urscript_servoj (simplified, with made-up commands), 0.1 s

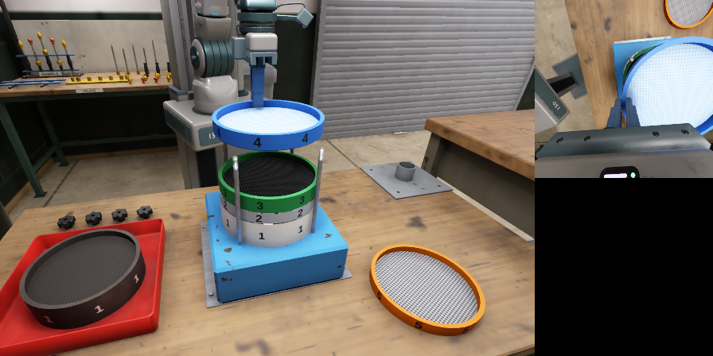R joints 0 9 -13 118 2 53 -85, 451 -84 311, 0 -1 -100, 94 -33 0, 6. Torso joints 545. Base. Camera 943 -386 461, -72 48 -50, 55 83 1
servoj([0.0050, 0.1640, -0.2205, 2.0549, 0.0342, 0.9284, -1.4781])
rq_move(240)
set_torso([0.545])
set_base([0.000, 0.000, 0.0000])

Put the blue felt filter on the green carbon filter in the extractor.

servoj([0.0044, 0.1693, -0.2193, 2.0616, 0.0358, 0.9128, -1.4775])
rq_move(255)
set_base([0.000, 0.000, -0.0002])
